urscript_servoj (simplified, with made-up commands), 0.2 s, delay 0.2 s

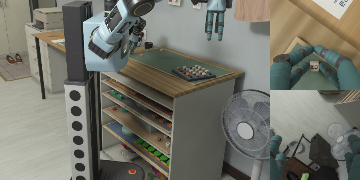R joints 145 31 -127 69 -47 104 117, 493 -240 397, 0 0 -100, 0 100 0, 112, tips 19 -66 131, 19 66 131, -19 66 131, -19 -66 131. L joints 83 123 -106 69 -96 80 29, 11 752 38, -33 6 -94, 17 99 0, 0, tips 19 5 132, 19 -9 131, -19 -17 131, -19 16 131. Torso joints 643. Base. Camera 377 -1387 636, -14 91 -39, 99 15 1
right: servoj([2.5347, 0.5369, -2.2246, 1.1956, -0.8188, 1.8199, 2.0503])
right: rq_move(0)
right: set_thumb([0.019, -0.066, 0.131])
right: set_index([0.019, 0.066, 0.131])
right: set_middle([-0.019, 0.066, 0.131])
right: set_ring([-0.019, -0.066, 0.131])
left: servoj([1.4431, 2.1408, -1.8454, 1.2061, -1.6821, 1.3944, 0.5034])
left: rq_move(255)
left: set_thumb([0.019, 0.005, 0.132])
left: set_index([0.019, -0.009, 0.131])
left: set_middle([-0.019, -0.017, 0.131])
left: set_ring([-0.019, 0.016, 0.131])
set_torso([0.643])
set_base([0.000, 0.000, 0.0000])

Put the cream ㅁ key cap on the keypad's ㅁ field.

right: servoj([2.5336, 0.5359, -2.2246, 1.1932, -0.8188, 1.8204, 2.0492])
left: servoj([1.3843, 2.1952, -1.6629, 1.4888, -1.7267, 1.5357, 0.6294])
left: set_thumb([0.019, 0.000, 0.130])
left: set_index([0.019, -0.003, 0.129])
left: set_middle([-0.019, -0.011, 0.129])
left: set_ring([-0.019, 0.009, 0.129])
set_base([0.000, 0.000, 0.0001])
